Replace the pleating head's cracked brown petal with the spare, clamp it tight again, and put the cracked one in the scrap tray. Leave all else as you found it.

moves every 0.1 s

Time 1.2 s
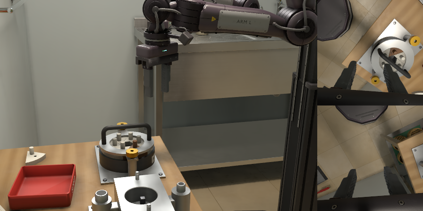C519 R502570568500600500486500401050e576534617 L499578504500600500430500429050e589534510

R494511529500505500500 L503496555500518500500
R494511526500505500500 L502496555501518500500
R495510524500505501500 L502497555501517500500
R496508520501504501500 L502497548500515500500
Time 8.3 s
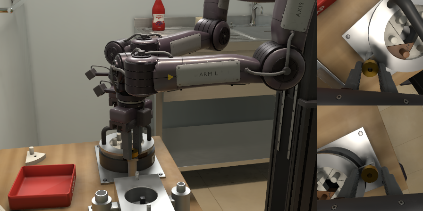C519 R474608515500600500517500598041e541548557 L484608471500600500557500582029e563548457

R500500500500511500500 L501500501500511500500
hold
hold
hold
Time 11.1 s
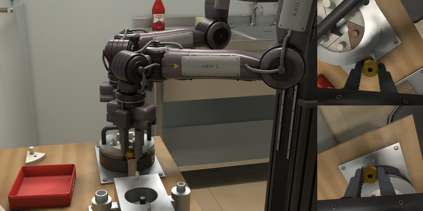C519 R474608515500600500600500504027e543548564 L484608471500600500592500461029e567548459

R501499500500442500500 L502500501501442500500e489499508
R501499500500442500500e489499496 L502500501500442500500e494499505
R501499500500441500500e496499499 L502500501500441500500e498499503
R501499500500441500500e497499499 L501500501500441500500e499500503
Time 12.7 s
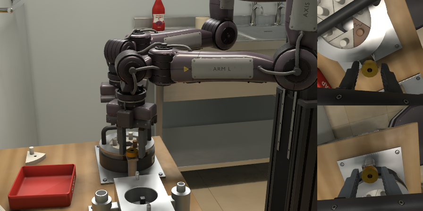C519 R474608515500600500600499497040e548548566 L484608471500600500589500454040e573548457

R500499500501559501500 L501500501501558500500
R500499501501558501500 L501499501500558500500
R500499501500558500500 L501499500500559501500
R501500500499558500500 L501499500500559500500
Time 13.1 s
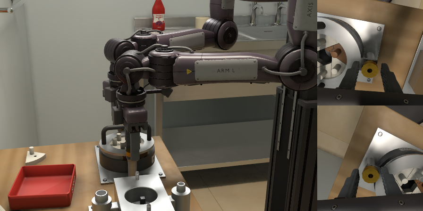C519 R474608515500600500560500420040e548548567 L485608471500600500519500402040e574548457

R501500500500558500500 L501499500500558500500
R501499501500558500500 L500500500500558500500
R501499500500558500500 L500500501500558500500
R501499500500558500500 L501499501500558500500
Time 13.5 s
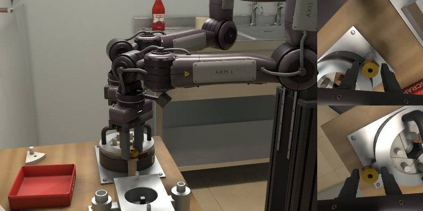C519 R474608515500600500475500403040e547548566 L484608471500600500436500423040e573548458

R500499500500559500500 L501499500500558500500
R501500500500559500500 L501499500500558500500
R501500500501558500500 L501499500500558500500
R501499501501558500500 L501500501500558500500
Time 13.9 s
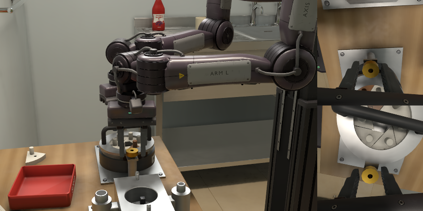C519 R474608515500600500409500459040e544548563 L485608471500600500400500502040e569548458

R501499500500558500500 L500500501500559500500
R500499500500558500500 L501499500500558500500
R501499501500558500500e493499492 L501499500500558500500e488499499
R501499500500558501500e497500497 L501500500500558500500e495500500
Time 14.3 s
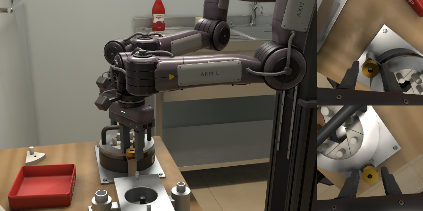C519 R474608515500600500411500546040e541548559 L484608471500600500439500579040e564548457

R502500501501558500500e499500500 L501499501500558500500e498500501
R501500501500558500500e498499499 L502499501500558500500e499500500
R500499501500559500460e499500497 L501499500500559500460e498500499
R501499500500559500500 L501500500500559500500e497500499
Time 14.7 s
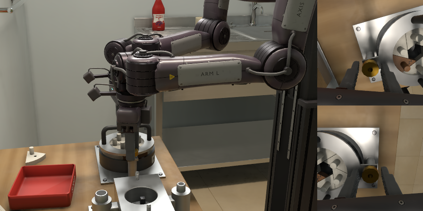C519 R474608515500600500480500598040e541548559 L484608471500600500524500597040e564548457

R501499501500555500500e495498491 L501499500500555500500e495499498
R501499500500533500500 L501499500500534500500
R501500500500511500500
hold
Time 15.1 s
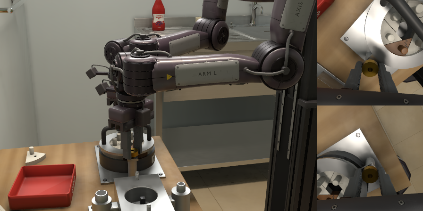C519 R474608515500600500522500598028e540547557 L484608471500600500561500579029e563548457

L501499501500500500500
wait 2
R501499500500475500500 L500499501500475500500
R501499500500450500500 L500499501500450500500
R501499500500442500500 L500499501500442500500
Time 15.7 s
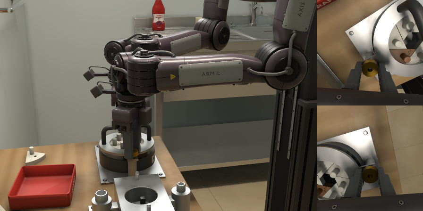C519 R474608515500600500485500599027e541548559 L485608471500600500528500596029e565548457

R501499500500440500500 L500499501500441500500
R501499500500440500500 L500499500500441500500
R501499500500440500500 L500499500500441500500
R501499500500441500500 L500499500500441500500
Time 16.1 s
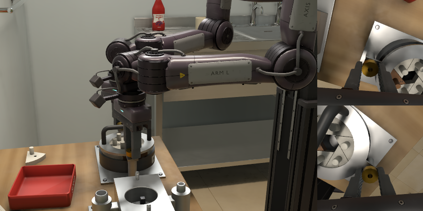C519 R474608515500600500413500550027e544548564 L484608471500600500442500582029e570548458

R501499500500441500500 L500499500500442500500
R501499500500441500500 L501499499500442500500
R501499500500441500500 L501499499500441500500
R501499501500442500500 L501499499500441500500
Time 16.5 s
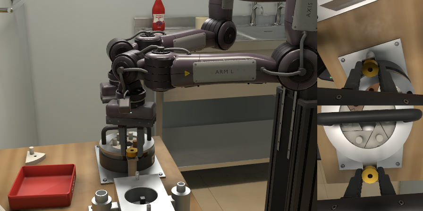C519 R474608515500600500407500463027e547549566 L484608471500600500400500506029e573549458

R501499501500442500500 L501499499500442500500
R501499500500442500500 L502499499500442500500
R501499500500442500500 L502499499500442500500
R501499500500442500500 L502499499500442500500
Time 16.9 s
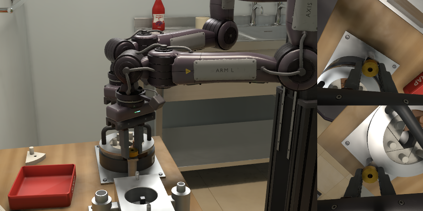C519 R474608515500600500471500404027e548549567 L484608471500600500433500426029e574549458

R501499500500441500500 L502499499500441500500
R501499500500442500500 L502499500500441500500
R501499500500442500500 L502499500500442500500e489500502
R501499500500442500500 L503499500500442500500
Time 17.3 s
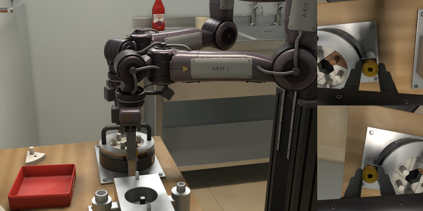C519 R474608515500600500556500417027e548549566 L484608471500600500516500401029e571549458

R501499500500442500500e487500493 L503499500500442500500
R501499500500441500500 L502499501501442500500
R501499500500441500500 L502499501501441500500
R501499500500442500500 L502499501501442500500
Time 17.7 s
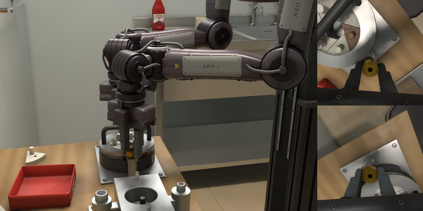C519 R474608515500600500600500493027e543548563 L484608470500600499587500451029e567548459

R501499500500442500500 L502499501501442500500e489499507
R501499500500441500500e488499498 L502499501501442500500e495499505
R501499500500441501500e493499500 L502499501501441500500e499499504
R501499500500442500500e496500501 L501499501501441500500e499500503
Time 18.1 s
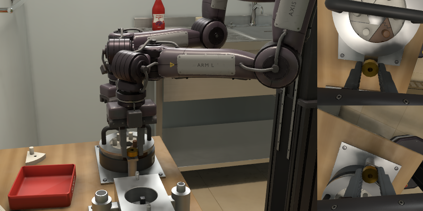C519 R474608515500600500568500574027e539548562 L484608470500600500593500537029e564548460

R501499500500442500513e499500500 L501499501500442500511e499500502
R501499500500441500500e499500500 L501499501500442500500e499500501
R501499500500449500500e500501500 L501499501500450500500e499500501
R501499500500491500500 L501499501500491500500
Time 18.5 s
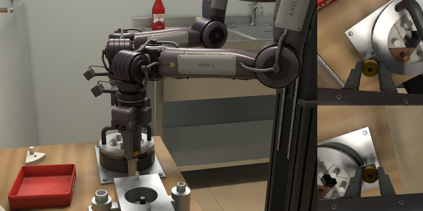C519 R474608515500600500490500599031e539548562 L485608471500600500534500594029e564548460

R501499500500536500500 L500499501500535500500
R501500500500555500500 L501500500500555500500
R501500500500558501500 L501500499500558500500
R501499501500559501500 L501499499501559500500
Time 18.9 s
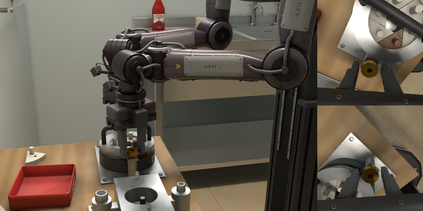C519 R474608515500600500556500583040e544548564 L484608471500600500586500551040e568548458

R501499501500559500500 L501499500501558501500
R501499500500558500500 L501499500500558501500
R501499500500558500500 L501499500500558500500
R501500500500558500500 L501500500500558500500
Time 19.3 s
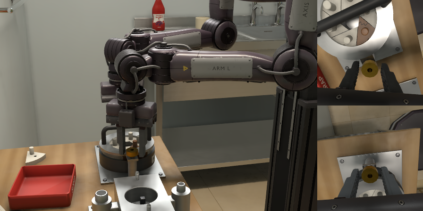C519 R474607515500600500600500508040e548549566 L484607471500600500594500465040e572549457

R501500500500558501500 L500500500500558500500
R500499500500558501500 L500499500500558500500
R500499501500558500500 L501499501500559500500
R501499500500558500500 L501499501500559500500
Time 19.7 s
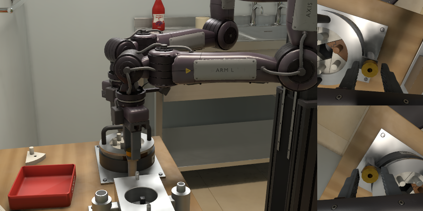C519 R474608515500600500569500427040e548549567 L484607471500600500530500405040e574549457

R501500500500559500500 L501499500500558500500
R501500501500559500500 L501500500500558500500
R501499500500558500500 L501500500500558500500
R500499500500558500500 L501499500501558500500
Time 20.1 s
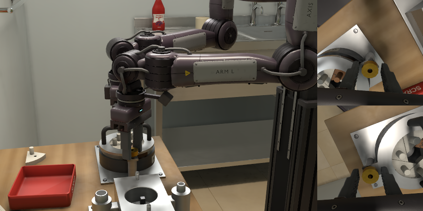C519 R474608515500600500486500401040e547549566 L484608471500600500445500417040e573549458

R500499500500558500500 L501499501500558500500
R501500500500558500500 L501499501500558500500
R501499500500558500500 L501499500500558500500
R501499501500558500500 L501500501500559500500
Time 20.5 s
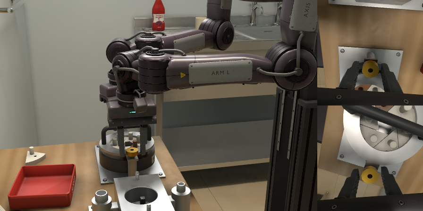C519 R474608515500600500414500449040e544548564 L484607471500600500400500491040e570548458

R501499501500558500500 L500500500500559500500
R500499500501559500500 L500499500500558500500
R501500500501559500500e492499493 L501499500500558500500
R501500500500558500500e497500497 L502500500500558500500e494500500
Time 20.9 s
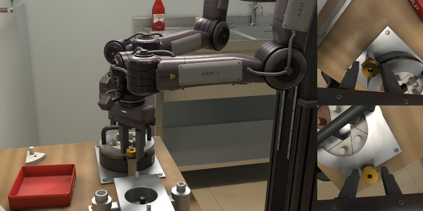C519 R474608514500600500407500536040e541548560 L484608471500600500431500572040e564548457

R502499501500558500500e499500499 L501499501500558500500e500500501
R502498501500558500500e499500498 L502499502500558500500e499500501
R501499501500558500460e498499496 L501499501500558500460e498500499
R500500500500559500500e497499494 L501500500500559500500e498500499
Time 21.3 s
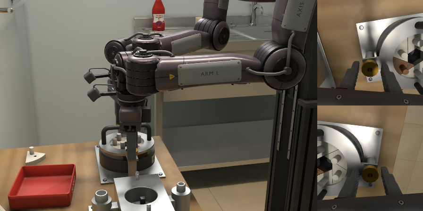C519 R474607515500600500469500595040e541548559 L484607471500600500512500599040e564548458

R500500500500555500500e496499494 L501500500500555500500
R501499501500534500500 L500499500500534500500
R501499501
L501499501500501500500
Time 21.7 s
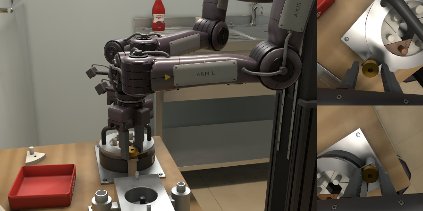C519 R474608515500600500521500598029e540548558 L484608471500600500561500579040e562548458

hold
hold
hold
R500499500500475501500 L501499500500475500500
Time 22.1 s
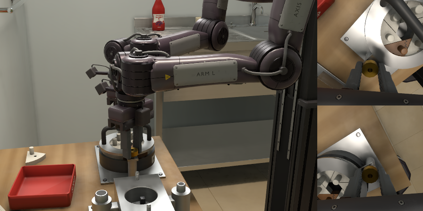C519 R474608515500600500521500598028e540548558 L484608471500600500561500579027e562548458

R500499500500450501500 L501499500500450500500
R500499500500442500500 L501499500500442500500
R501499500500442500500 L501499500500441500500
R501499500500442500500 L501499500500440500500
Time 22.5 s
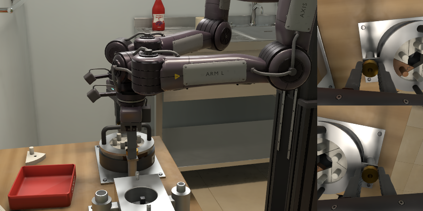C519 R474608515500600500443500582028e543548563 L484608471500600500484500599027e567548458

R501499500500442500500 L501499500500441500500
R501499500500442500500 L501499500500441500500
R501499500500441501500 L501499500500441500500
R501499500500442500500 L501499500500441500500
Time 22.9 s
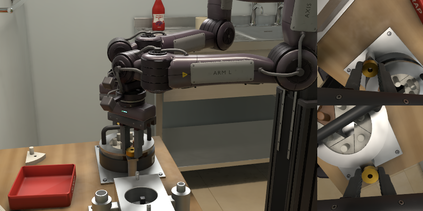C519 R474608515500600500400500507028e546549566 L484607471500600500413500549027e572549458

R501499501500442500500 L501499500500441500500
R501499500500442500500 L501499500500442500500
R501499500500442500500 L501499500500442500500
R501499500500441500500 L501499500500441500500
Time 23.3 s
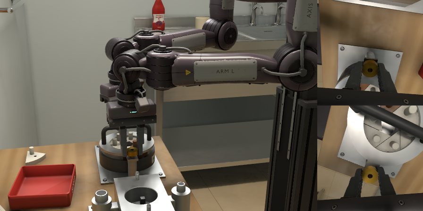C519 R474607515500600500432500427027e548549567 L484607471500600500407500462027e574549457

R501499500500441500500 L502499500500442500500
R501499500500442500500 L502499500500442500500
R501499500500442500500 L502499500500442500500
R501499500500442500500 L502499500501442500500
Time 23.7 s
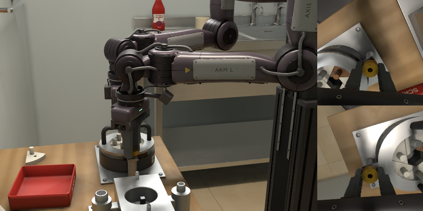C519 R474607515500600500515500401027e548549566 L484607471500600500471500404027e573549457

R501499500500441500500 L502499500501441500500e490499503
R501499500500442500500e489499494 L502499500500441500500
R501499500500442500500 L502499500500441500500
R501499500500442500500 L502499500501442500500
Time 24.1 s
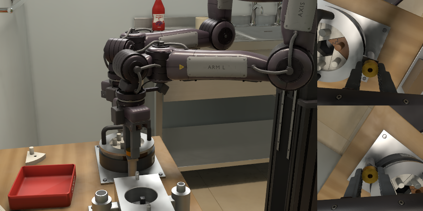C519 R474607515500600500587500450027e545548564 L484607471500600500557500418027e569548458

R501499500500441500500 L502499501501442500500
R501499500500441500500 L502499501500442500500
R501499500500442500500 L502499501501442500500
R501499500500442500500e489499498 L502499501501442500500e493499505
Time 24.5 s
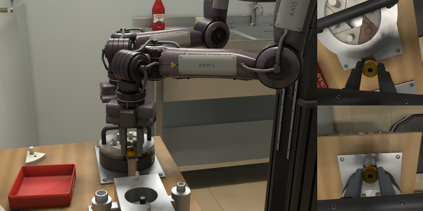C519 R474607515500600500593500537027e540548562 L484607471500600500600500493027e564548460

R501499500500442500500e495500500 L501499501500442500500e498500501
R501499500500442500500e497500500 L501499501500441500500e500500501
R501499500500441500513e498500499 L501499501501441500513e498500501
R501499500500441500500e498500499 L501499501500441500500e498500502
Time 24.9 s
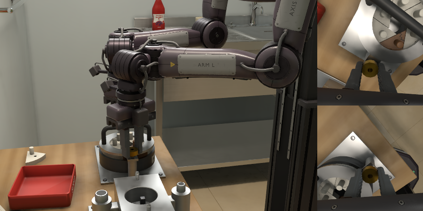C519 R474607515500600500530500595027e540548562 L484607471500600500568500574027e564548460

R501499500500450500500e500500500 L501499501500450500500e499500501
R501499500500491500500 L501499500500492500500
R501500500500535500500 L501499500500535500500
R501499500500555501500 L501499499500555500500
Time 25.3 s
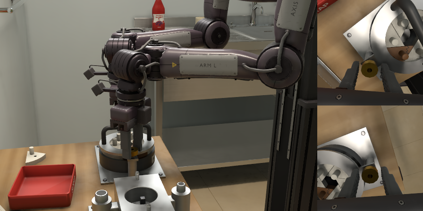C519 R474607515500600500515500599040e542548562 L484607471500600500555500583040e566548459

R501499500500559501500 L501499499500559501500
R501499500500558500500 L501499500501558501500
R501499501500558500500 L500499500500558500500
R501500501500558501500 L500500500500558500500
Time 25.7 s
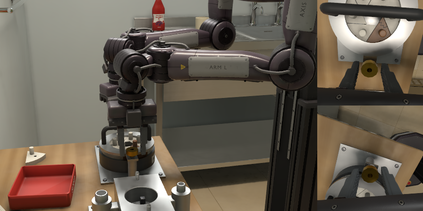C519 R474607515500600500586500550040e546548564 L484607471500600500600500508040e571548457

R500500500500558501500 L501500500500558500500
R501500500500558500500 L502499501500558500500
R501499500500559500500 L501499500500559500500
R501499500500558500500 L500499500500559500500
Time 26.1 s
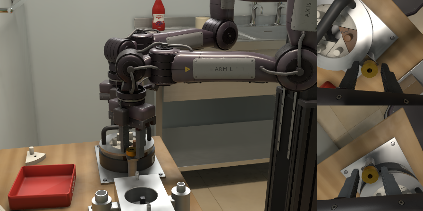C519 R474607515500600500593500464040e548549566 L484607471500600500569500427040e573549457

R501499501500558500500 L501500501501558500500
R501499501500558500500 L501500501501558500500
R501500500500558501500 L501499500500558501500
R500500500500558500500 L501499500500558501500
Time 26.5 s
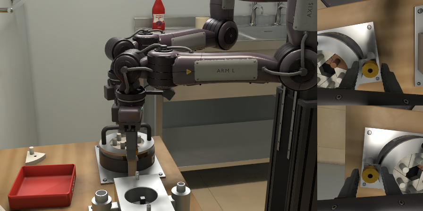C519 R474607515500600500530500405040e548549567 L484607471500600500486500401040e574549458

R500499500500559500500 L501500500500558500500
R501499499500558500500 L500500500500558500500
R501500501500558500500 L500499500500558500500
R501499501500558500500 L501499501500558500500
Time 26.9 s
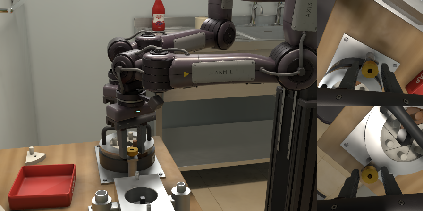C519 R474607515500600500444500417040e546548565 L484607471500600500414500448040e572549458

R501499500500558500500 L501499501499559500500
R500499500500559500500 L501499500500559500500
R501500500501559500500 L501499500500558500500
R501499500501558500500 L501499500500558500500
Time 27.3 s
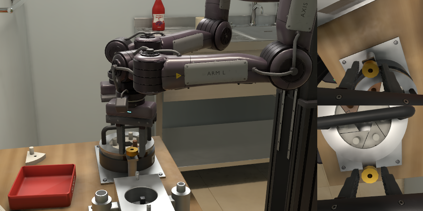C519 R474607515500600500400500492040e542548562 L484607471500600500406500535040e567548459

R501499501500558500500e493499492 L501500500500558500500
R501499501500558500500e497500496 L501500501500558500500e493500499
R501500501500558500500e499500499 L501499501500558500500e500500500
R501499501500558500500e500500499 L502499501500558500500e500500501
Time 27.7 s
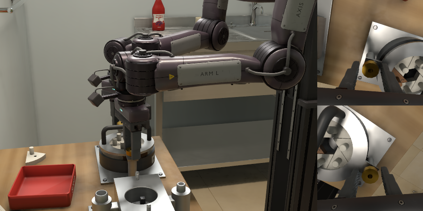C519 R474607515500600500431500572040e541548560 L484607471500600500469500595040e564548458

R501499501500558500460e498499497 L501499501500559500460e499500499
R501499500500559500500e496499495 L501499500500559500500e498500499
R501499499500555500500e496499494 L501499500500554500500
R501500500500534500500 L500499500500534500500
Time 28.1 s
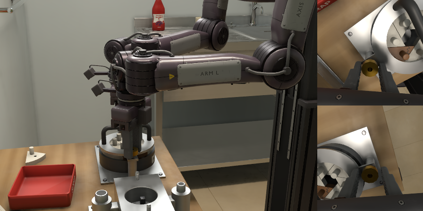C519 R474607515500600500511500599040e540548559 L485607471500600500552500585027e563548458

hold
hold
hold
R501499500500500500500
hold
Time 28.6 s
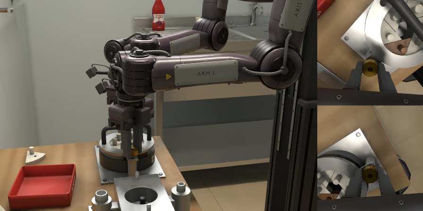C519 R474607515500600500521500598027e540548558 L485607470500600500561500579027e562548458

hold
R500499500500476500500 L500499501500476501500
R500499500500452500500 L500499501500452501500
R500499500500444501500 L500499501501443500500
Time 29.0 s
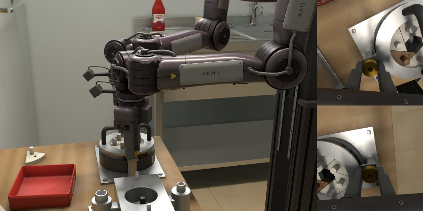C519 R474607515500600500475500597027e541548560 L485607471500600500519500598027e564548458

R501499500500443501500 L500499501501443500500
R501499500500443500500 L500499500500443500500
R501498500500443500500 L500499500500443500500
R501498500500443500500 L500499500500443501500
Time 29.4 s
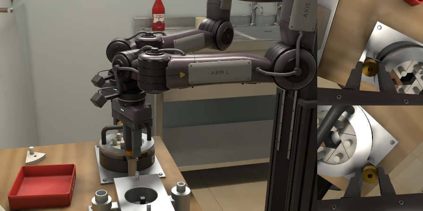C519 R474607515500600500410500543027e545549564 L485607471500600500437500578027e570549459

R501498500500444500500 L500499499500444501500
R501498500500444500500 L500499499500444500500
R501498500500444500500 L501499499500443500500
R501498500500444500500 L501499499500443501500
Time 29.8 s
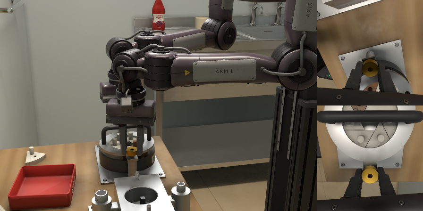C519 R474607515500600500409500460027e547549566 L484607471500600500400500502027e573549458

R501498500500443500500 L501499499500444500500
R501498500500443500500 L501499499500444500500
R501498500500444500500 L502499499500443500500
R501498500500444500500 L502499499500443500500
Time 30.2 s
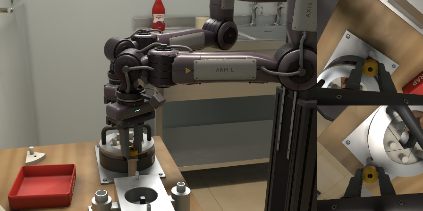C519 R474607515500600500472500404027e548549567 L484607471500600500434500425027e574549458

R501498500500443500500 L502499499500444500500
R501498500500444500500 L503499499500444500500
R501498500500444500500 L503499500500443500500
R501498500500443500500e492500493 L503499500500443500500e489500501
